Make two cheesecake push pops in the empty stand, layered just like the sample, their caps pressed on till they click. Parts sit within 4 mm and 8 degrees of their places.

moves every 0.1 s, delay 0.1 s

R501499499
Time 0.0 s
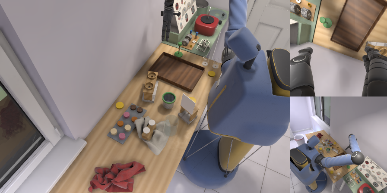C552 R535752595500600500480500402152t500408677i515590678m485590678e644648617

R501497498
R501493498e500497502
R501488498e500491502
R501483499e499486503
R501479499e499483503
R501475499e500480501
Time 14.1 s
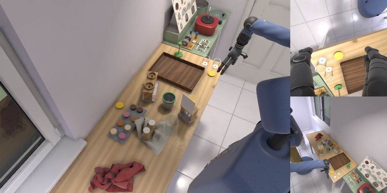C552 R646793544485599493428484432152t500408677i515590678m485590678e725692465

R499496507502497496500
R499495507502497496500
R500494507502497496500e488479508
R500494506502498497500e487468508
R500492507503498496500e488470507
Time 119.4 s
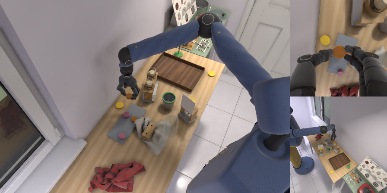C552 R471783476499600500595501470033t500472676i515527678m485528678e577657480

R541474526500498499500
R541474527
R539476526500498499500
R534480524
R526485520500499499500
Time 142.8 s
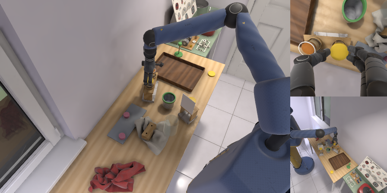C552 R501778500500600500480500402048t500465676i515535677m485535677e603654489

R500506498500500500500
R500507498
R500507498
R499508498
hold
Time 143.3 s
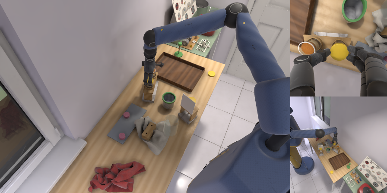C552 R501779500500600500479500402047t500465676i515535677m485535677e603655489

R500507498
R500504498
R499502498
R499502498
hold
R500502498
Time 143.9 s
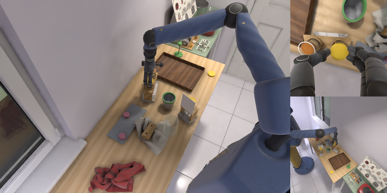C552 R501779500500600500479500402047t500465676i515535677m485535677e603655489

hold
R500498498
hold
hold
hold
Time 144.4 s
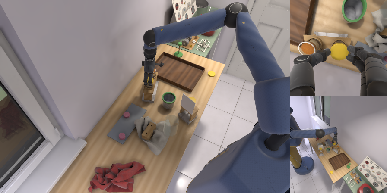C552 R501779500500600500480500402047t500465676i515535677m485535677e604655489

hold
Rt500516496i500487498m500487498
Rt500504499i500497499m500497499
Rt500499500i500501500m500501500
Rt500498500i500502500m500502500
Rt500497500i500503500m500503500
Rt500495500i500505500m500505500
Rt500494500i500506500m500506500
R499499499i500504500m500504500
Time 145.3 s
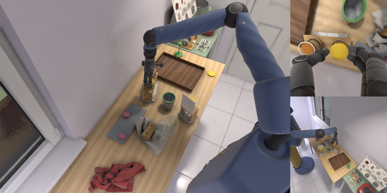C552 R501779500500600500480500402060t500458676i515540678m485541678e604655489

hold
hold
R500497498
R500491498t500500501
R503484499
R513478504
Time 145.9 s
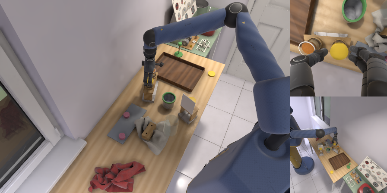C552 R501777500500600500480500402064t500456676i515542678m485542678e605653488

R525478510
R538487516
R546498519e540499506
R549505521e541502506
R548508520e542506506
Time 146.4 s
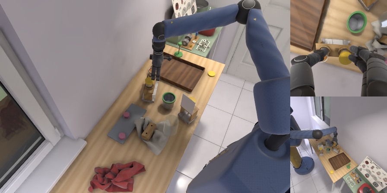C552 R519771508499600501480500402064t500456677i515542678m485542678e624650490

R547510520e540508505
R547511520e539509504
R547511520e538510503
R547512520e538511502
R548514520e537510500
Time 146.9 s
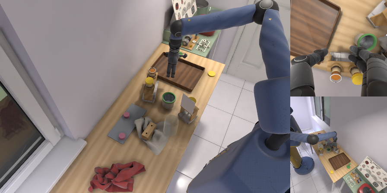C552 R545777518500600500480500402064t500456677i515542678m485542678e646654491

R546514520
R546515519
R546516520
R547516520e534512497
R546516520e534522498
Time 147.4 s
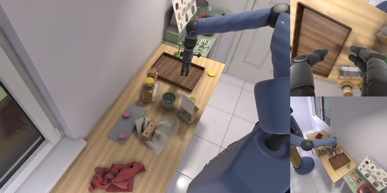C552 R570786529500600500480500402064t500456677i515542678m485542678e665659490

R546516519e537526497
R547518519
R546517520
R545517519
R545519519
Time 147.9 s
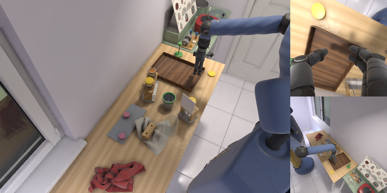C552 R595796540500600500480500402064t500456677i515542678m485542678e683669487

R545519519e526524494
R544519519
R543520518
R537518516
R530516512
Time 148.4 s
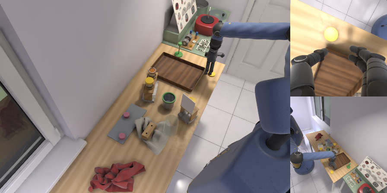C552 R618807550500600499480499402064t500456677i515542678m485542678e694679483

R520512508e508515498
R513509504e505515499
R506507501e502511500
R501505499
R499502499
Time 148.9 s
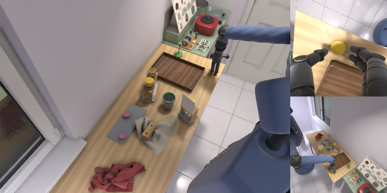C552 R627813553500600500480500402064t500456677i515542678m485542678e697684482

R499501499
hold
hold
hold
R499498498
hold
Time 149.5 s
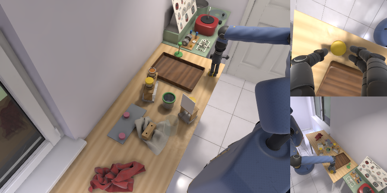C552 R626814553500600500480500402064t500456677i515542678m485542678e697684482

R499498498
R499498498
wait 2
R501504500
R502510502
R502514501
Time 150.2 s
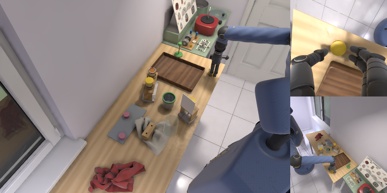C552 R627817554500600500480500402064t500456677i515542678m485542678e696685483

R501512500500500501500
R500507499
R500502498
hold
hold
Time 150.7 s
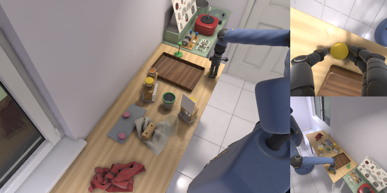C552 R627821554500600500480500402064t500456677i515542678m485542678e696687483

hold
Rt500505500i500496501m500496501
Rt500511500i500489501m500489501
R500498498t500504499i500498500m500498500
Rt500507498i500494499m500495499
Rt500509498i500493499m500494499
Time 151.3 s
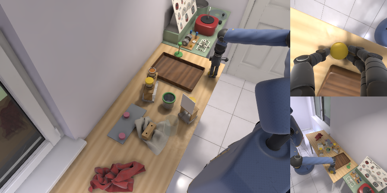C552 R627821554500600500480500402053t500462676i515538678m485537678e696687483

Rm500493499
Ri500493499
Ri500493499
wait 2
R500497499
R500491499
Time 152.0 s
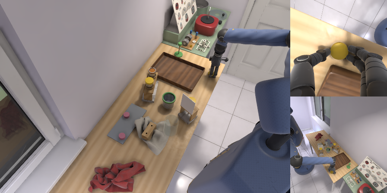C552 R627821554500600500480500402049t500464676i515536678m485535678e696687483

R498483498
R492473495
R485465491e496487501
R473462486e491484503
R463463483
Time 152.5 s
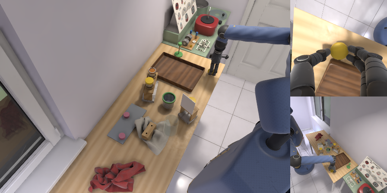C552 R623809552499600500479500402049t500464676i515536678m485535678e697681482

R456467481
R453470482
R452475482e469489511
R450476483e466487511
R449477484
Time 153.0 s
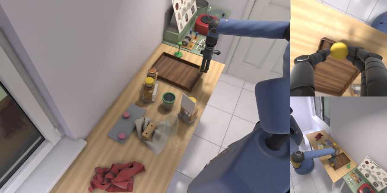C552 R599794544499600500480500402049t500464676i515536678m485535678e684674487

R448478485
R447480486e456485510
R447481487e452477508
R447480488e451482507
R447481488500500500500e454490506
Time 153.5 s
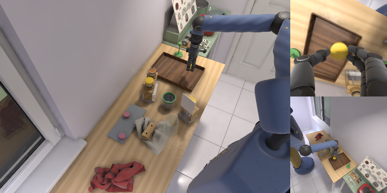C552 R571784538500600500479500402049t500464676i515536678m485535678e662665492

R446483488e453494505
R446483489e451495504
R446484490e450494502
R446484490e447482497
R445485489e445483495
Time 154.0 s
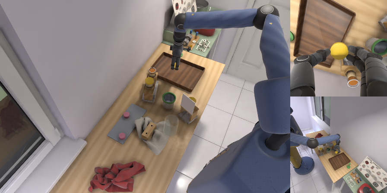C552 R542776534500600500479500402049t500464676i515536678m485535678e636658493

R445484489e447491495
R446486488e448499495
R447487489e449500493
R452489489
R459489490
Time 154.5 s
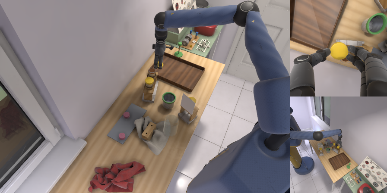C552 R514769529500600500479500402049t500464676i515536678m485535678e610654490

R470492491
R479494493
R490499496
R497502498
R500503499
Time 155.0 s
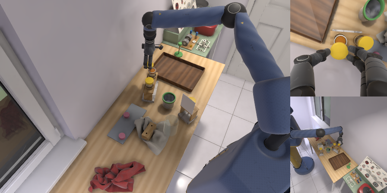C552 R502767527500600500479500402049t500464676i515536678m485535678e602655488

R500502499
hold
R500500498
hold
hold
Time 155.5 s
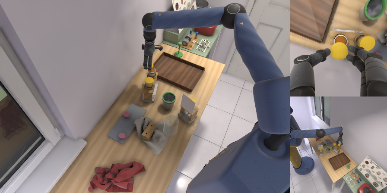C552 R502769527500600500479500402049t500464676i515536678m485535678e602655488

hold
hold
hold
R501499498500500499500
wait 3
R504502497
R508507495
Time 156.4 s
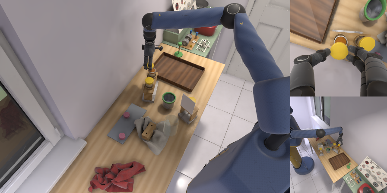C552 R502769527500600500479500402049t500464676i515536678m485535678e602656488

R512513493
R512515493
R508513495
R503509497
R500507498
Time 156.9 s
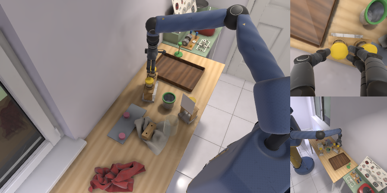C552 R507776525500600500479500402049t500464676i515536678m485535678e606659490

R500506498
R500503498
R501501498e497502500
Re497502500
hold
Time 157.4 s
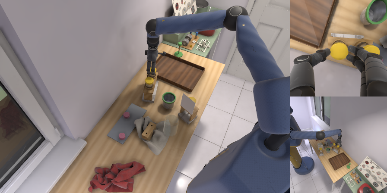C552 R507778524500600500479500402049t500464676i515536678m485535678e606660491

R500502499
hold
Rt500510498i500491498m500493499
R501502498t500518495i500485496m500487497
R501503498t500525492i500480495m500481495
R501504499t500525492i500480495
R501505498t500526492i500480495m500481495
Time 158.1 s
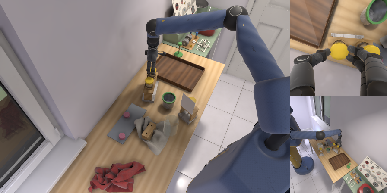C552 R507778525500600500479500402047t500465676i515535677m485534677e606660491

R501506498t500525492i500479495
R501507498
R501508498
hold
R501508498
R501507498
R501504498
R501501498
R501501498
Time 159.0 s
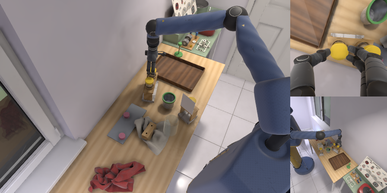C552 R507779525500600500479500402047t500465676i515535677m485534677e606660491

R501501498
hold
hold
R500498498
hold
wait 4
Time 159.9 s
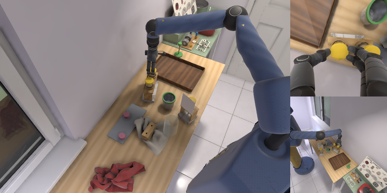C552 R507778525500600500479500402049t500464676i515536678m485535677e606660491

hold
hold
Rt500518495i500485497m500487497
Rt500505499i500496499m500496499
Rt500499500i500501500m500501500
Rt500498500i500502500m500502500
Rt500497500i500503500m500503500
Rt500496500i500504500m500504500
Rt500494500i500505500m500506500
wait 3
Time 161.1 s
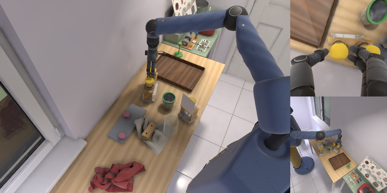C552 R507778525500600500479500402063t500456676i515542678m485542677e606660491

R500496498
R500490499
R500482499
R500470498
R499460498e497472491
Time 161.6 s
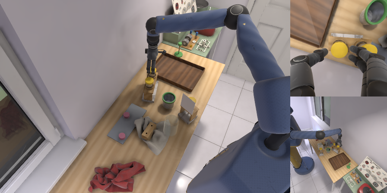C552 R507772525500600500479500402064t500456676i515542678m485542677e607657490

R499455498e495465488
R499459498e495474490
R499469498e496484493
R499480499
R499490499
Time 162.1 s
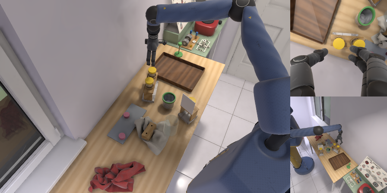C552 R507754525500600500479500402064t500456676i515542678m485542677e607643485

hold
hold
hold
hold
hold
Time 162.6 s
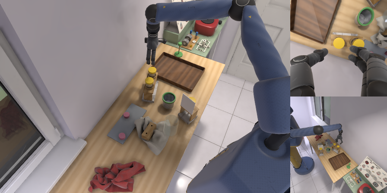C552 R507754525500600500479500402064t500456676i515542678m485542677e606642485

hold
hold
hold
hold
hold
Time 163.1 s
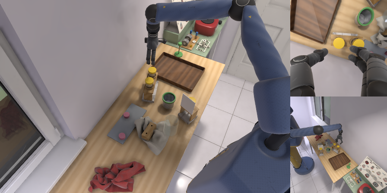C552 R507754525500600500479500402064t500456676i515542678m485542677e606643485

done
